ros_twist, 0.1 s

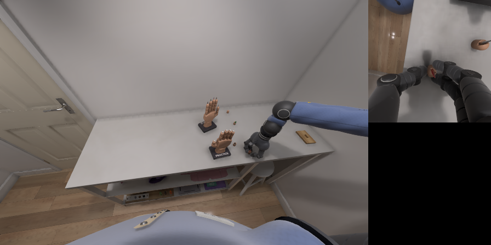R 542 -425 874, 0 0 -100, 94 35 0, 7, tips 0 -15 177, 15 15 178, -15 14 178. Base. Camera 134 -6 1608, 67 3 -75, 4 -100 -1

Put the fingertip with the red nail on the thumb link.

twist: {linear: {x: 0.000, y: 0.004, z: 0.027}, angular: {x: 0.00, y: 0.00, z: 0.00}}
gripper: {position: 0.000}
thumb: {thumb_x: 0.000, thumb_y: 0.000, thumb_z: 0.000}
index: {index_x: 0.000, index_y: 0.000, index_z: 0.000}
middle: {middle_x: 0.000, middle_y: 0.000, middle_z: 0.000}
cmd_vel: {linear: {x: 0.000, y: 0.000}, angular: {z: 0.00}}
